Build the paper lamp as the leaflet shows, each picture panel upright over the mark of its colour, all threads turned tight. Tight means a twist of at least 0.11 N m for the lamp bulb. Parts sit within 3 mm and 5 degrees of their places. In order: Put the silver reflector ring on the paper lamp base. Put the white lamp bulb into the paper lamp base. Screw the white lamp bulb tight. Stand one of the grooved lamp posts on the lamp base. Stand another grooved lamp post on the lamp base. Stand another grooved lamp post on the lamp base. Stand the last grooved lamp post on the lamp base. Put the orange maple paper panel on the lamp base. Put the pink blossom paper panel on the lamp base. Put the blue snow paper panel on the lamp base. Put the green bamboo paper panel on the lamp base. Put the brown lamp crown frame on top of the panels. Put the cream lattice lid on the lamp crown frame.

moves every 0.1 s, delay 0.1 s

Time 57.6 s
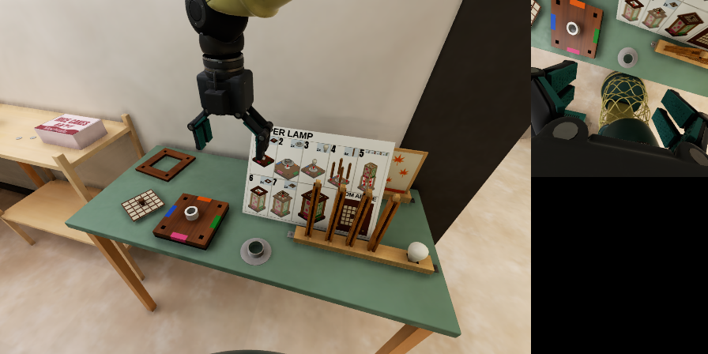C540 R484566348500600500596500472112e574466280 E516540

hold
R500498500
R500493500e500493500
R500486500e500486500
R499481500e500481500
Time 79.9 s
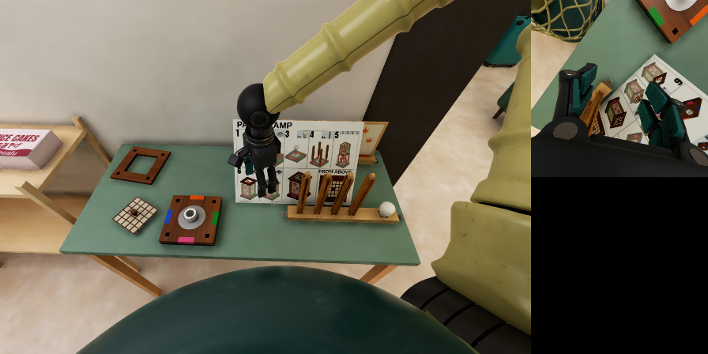C552 R503624347499600500456500590072e601496342 E485552

R552480502500495499500e566508467
R553482501500495499500e565514464
R554486501500495499500e564520462
R554489501500495499500e563526460
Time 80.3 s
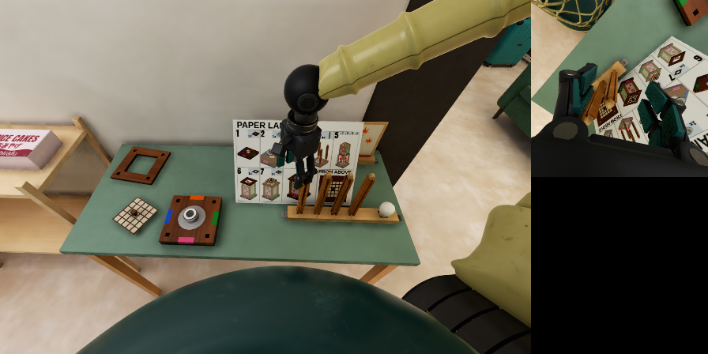C552 R526617348499600500449499586072e631503326 E485552

R555492502500495499500e560532458
R555495502500495498500e558539458
R553498501499495498500e553545460
R549500501500496498500e548551462
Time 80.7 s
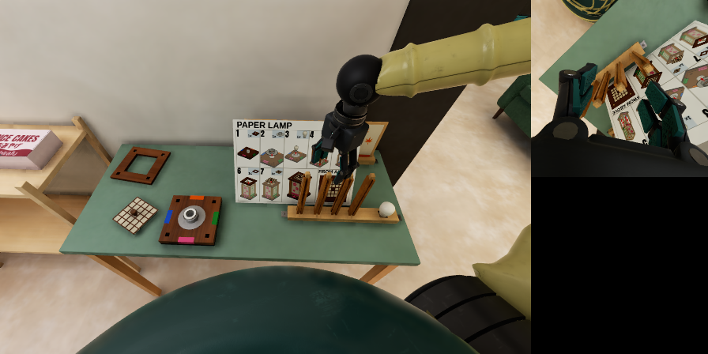C552 R550614349499600500443499582072e658521307 E485552

R540501501500497498500
R530501500500497498500
R523501501e521541483
R521501501500498498500e519556488
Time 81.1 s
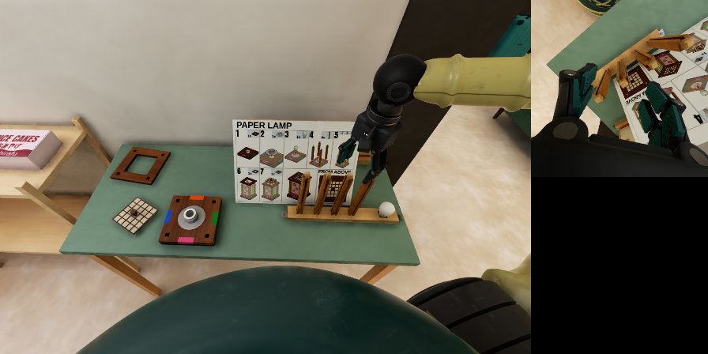C552 R564614349499600500440499580072e672543295 E485552

R523501501500498499500e517570488
R525502501500498499500
R525502501500498499500
R525503501e502561487
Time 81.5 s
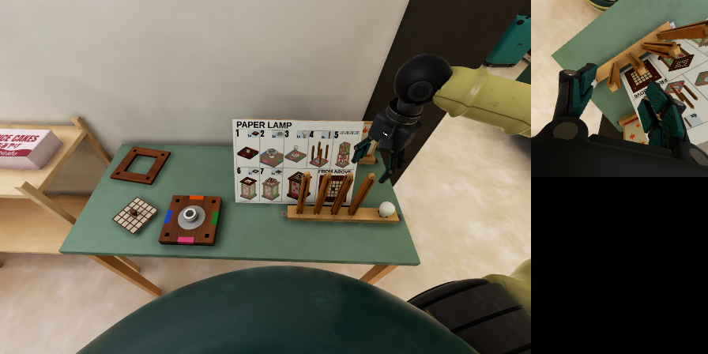C552 R575614349499600501437499578072e678577289 E485552

R525503501499498498500e502547485
R529506500500497498500e500543481
R535512501500497499500e501544472
R540519501500497499500e499543466
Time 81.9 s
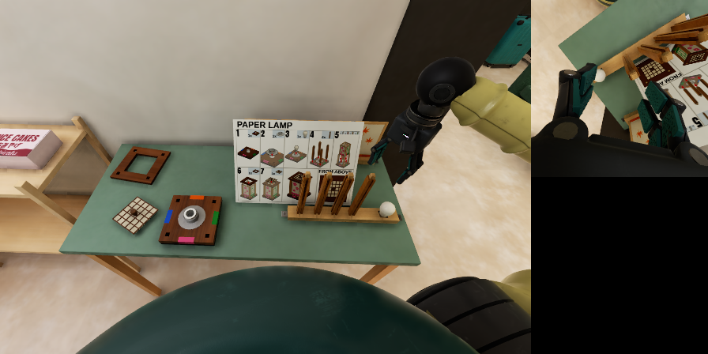C552 R588617350499600500434499575072e678599280 E485552

R538530500500497498500e496545465
R532541500500497498500e494545464
R521549500500497499500e493534469
R512553500500497499500e495524473
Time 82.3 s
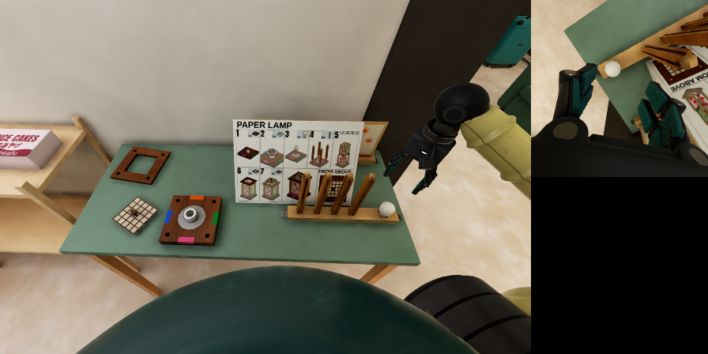C552 R601633350499600500431499572072e676618265 E485552

R505555499500497499500e495518478
R502553499500497499500e497512481
R501544499500497499500e502498486
R500532499e506487492
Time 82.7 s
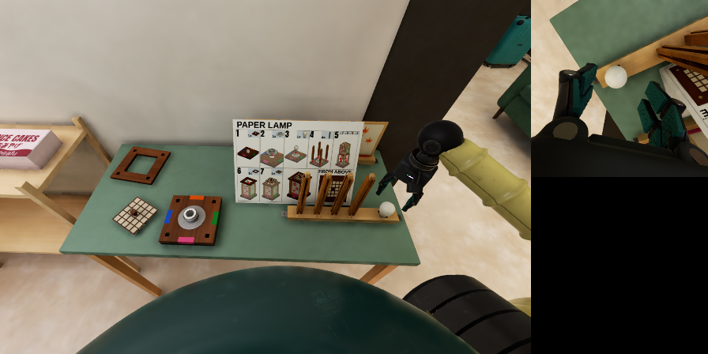C552 R603655350499600499427500569072e675622257 E485552

R500517499e505489495
hold
hold
R499500500
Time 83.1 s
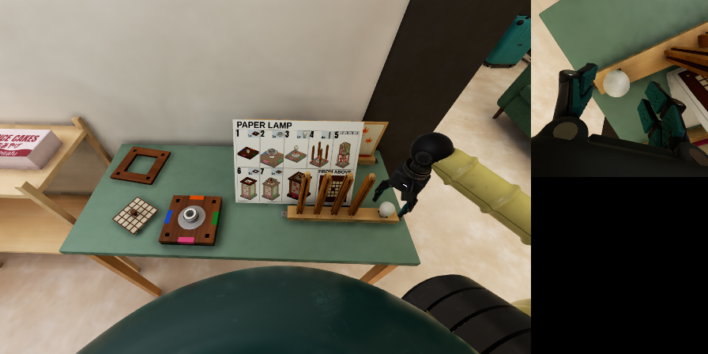C552 R603660350500600500427500569072e676619256 E485552

R500502500
R503512501
R505523502e499504494
R504527501e498506494
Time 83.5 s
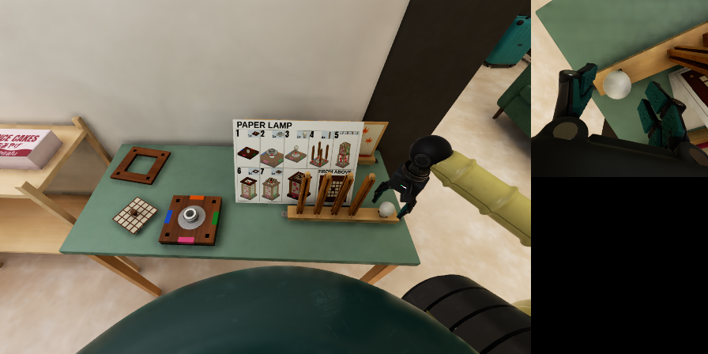C552 R604665351500600500427500569072e676620255 E485552

R501525500e498505495
R499515499
hold
hold
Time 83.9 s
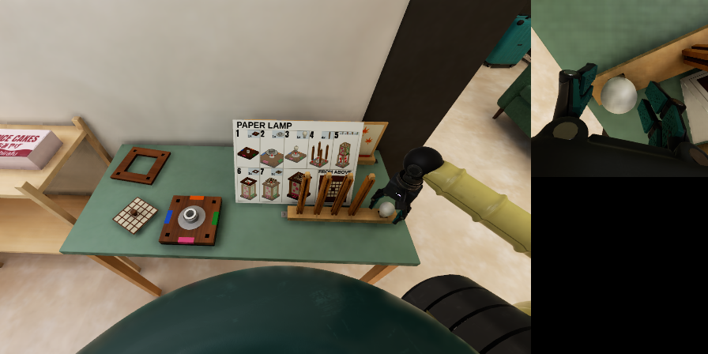C552 R604672351500600500427500569072e676621254 E485552

hold
R500500500500500500465
hold
hold
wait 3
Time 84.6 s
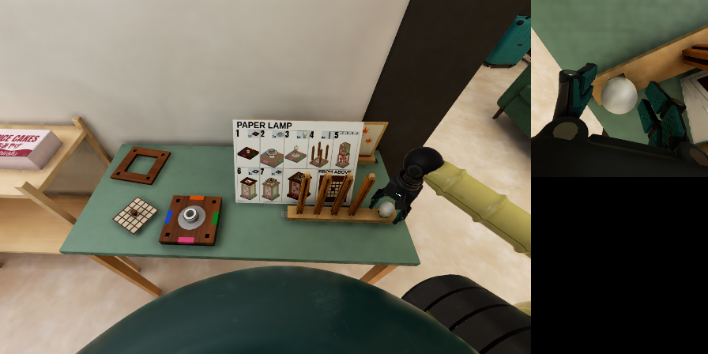C552 R605672351500600500427500569071e676621254 E485552

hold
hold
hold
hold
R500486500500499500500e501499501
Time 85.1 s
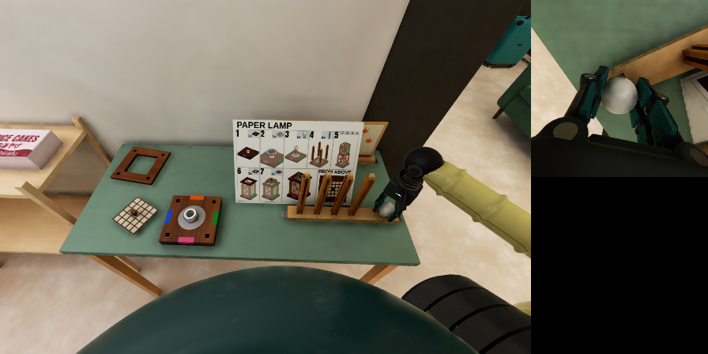C552 R605672351500600500427500569041e676621254 E485552

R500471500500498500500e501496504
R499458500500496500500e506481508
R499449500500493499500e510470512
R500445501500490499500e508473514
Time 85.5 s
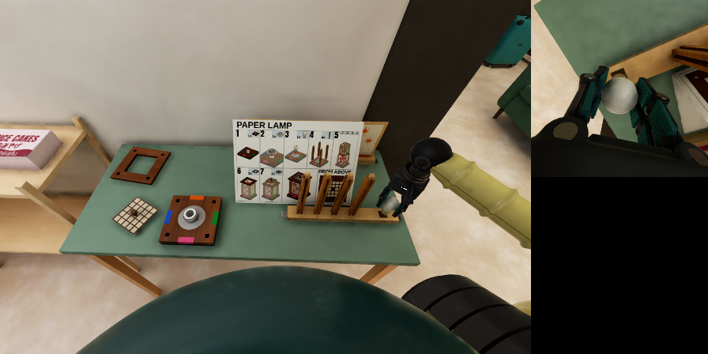C552 R605659351500600500424500565043e678615256 E485552

R500445500499489500500e508471513
R498445500499488500500
R494446501499488500500
R486447501500488500500
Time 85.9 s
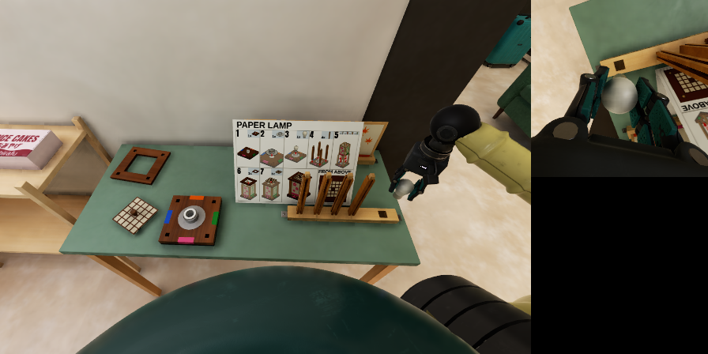C552 R604634351500600501414500551041e680604262 E485552

R478450500500487500500
R468456499499486500500
R459464499499485500500
R452473499500485500500
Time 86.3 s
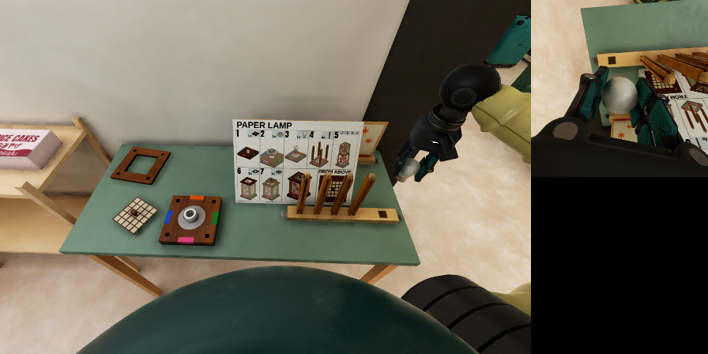C552 R593614350500600500406500533041e680589277 E485552

R448481499500485500500
R446487498499484501500
R445491498499484501500
R444492498500484501500e477437543
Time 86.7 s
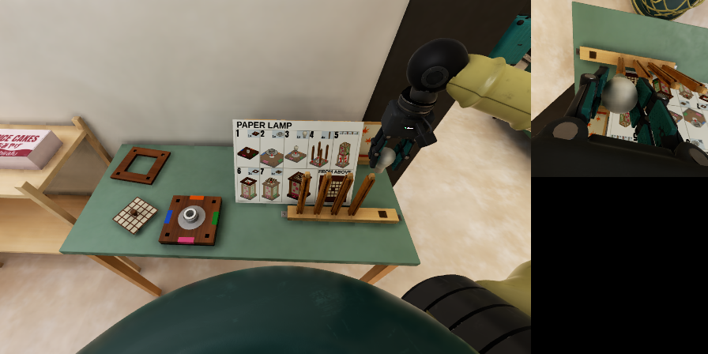C552 R571607350501600500401501511041e675563297 E485552

R444492498500484502500e470437542
R445493498500484502500e464441541
R445495498500483501500e460447542
R444497499500483501500e455454543
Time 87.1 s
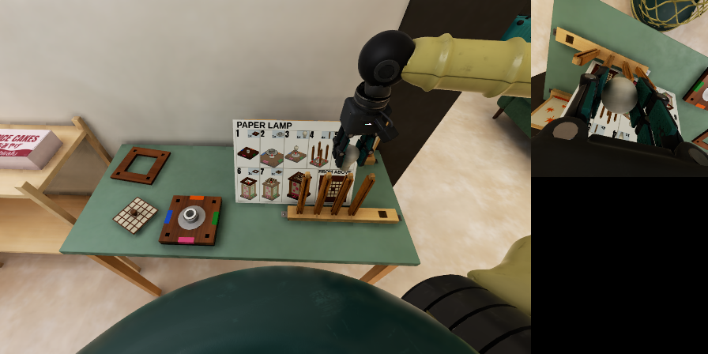C552 R547604349501600500401501486041e659536316 E485552

R444500499500484502500
R444503498500484502500
R445506498500483501500
R445509499500483501500e446479539
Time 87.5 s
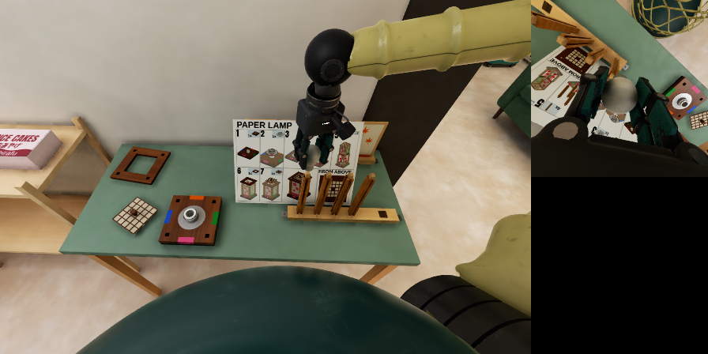C552 R523605348501600500407501462041e636519334 E485552

R445512499500484501500e445487538
R447516499500484501500e443491536
R448518499500484501500e443495534
R448520498500484501500e443500532
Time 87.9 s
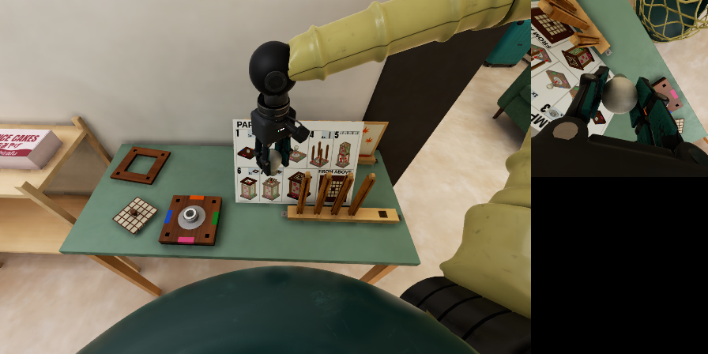C552 R500610347501600500419501441041e611515350 E485552

R448523498500484501500e443505530
R448524499500485501500
R449523499500486501500
R449523499500486502500e445511520
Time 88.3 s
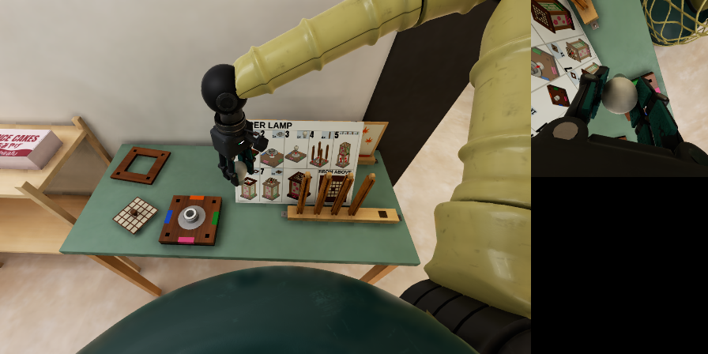C552 R478620347501600500435501424041e585517361 E485552

R449524499500486502500e446516519
R451525499500487501500e447519517
R451527499501487501500e446519514
R453531498501488501500e448521511
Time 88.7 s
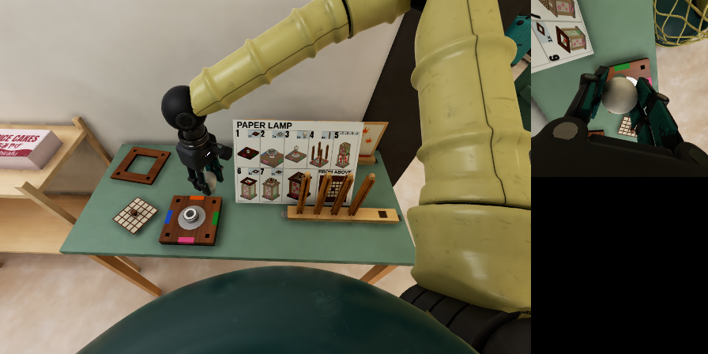C552 R457631346501600499452500413041e561524368 E485552

R458535498500489501500e451524509
R467541499500490501500e460528509
R476543500501491501500e467529508
R487537500501494501500
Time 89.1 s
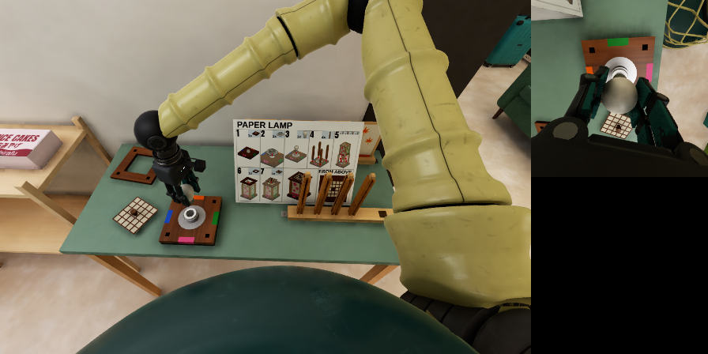C552 R440647345501600499466500406041e543536372 E485552

R495527500500497501500
R499515499
R500505500
hold
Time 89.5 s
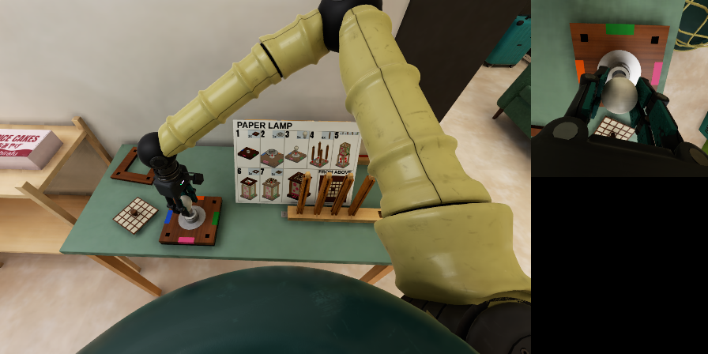C552 R438657345500600500470500405041e540540373 E485552

hold
R500500500
R500502500
R500505500
R501506500
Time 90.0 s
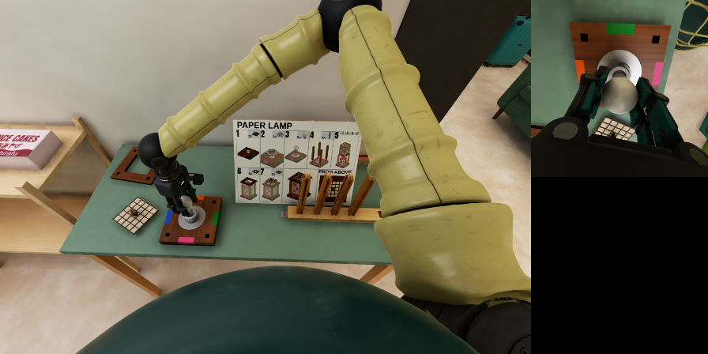C552 R438657345500600500470500405041e539541373 E485552

R501505500
R500505500
R500506500e499506501
R500506500e499506501
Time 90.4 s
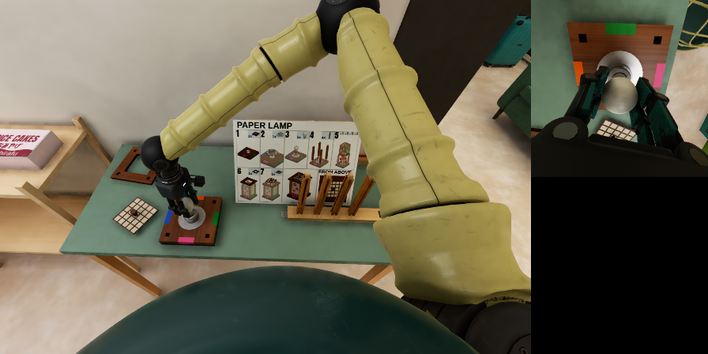C552 R438660346500600500470500405041e539542374 E485552

R500504500e500504501
hold
R500499500
hold
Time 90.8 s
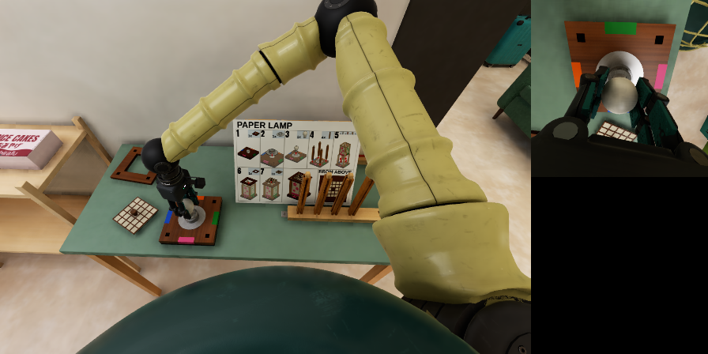C552 R438661345500600500470500405041e539543374 E485552

hold
hold
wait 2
R500500500500505500500
R500501501500518500500
